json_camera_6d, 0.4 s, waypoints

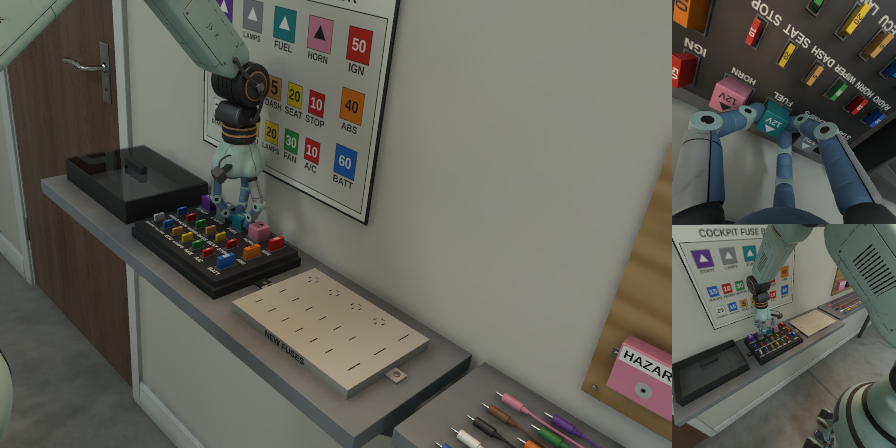R -184 -14 1126, -10 89 44, -73 -36 58, 16, tips 0 -32 145, 1 5 144, -8 5 141. Base. Camera 552, 11 -89 -44
{"arm": {"position": [-0.184, -0.014, 1.126], "rotation": [-0.673, 0.264, -0.691, -0.733, -0.362, 0.576], "gripper": 0.016, "thumb": [0.000, -0.032, 0.145], "index": [0.001, 0.005, 0.144], "middle": [-0.008, 0.005, 0.141]}, "base": [0.000, 0.000, 0.000]}

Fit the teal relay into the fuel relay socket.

{"arm": {"position": [-0.186, -0.002, 1.132], "rotation": [-0.674, 0.260, -0.692, -0.731, -0.368, 0.574], "gripper": 0.026, "thumb": [0.000, 0.002, 0.127], "index": [-0.032, -0.019, 0.105], "middle": [0.020, -0.011, 0.114]}, "base": [0.000, 0.000, 0.000]}
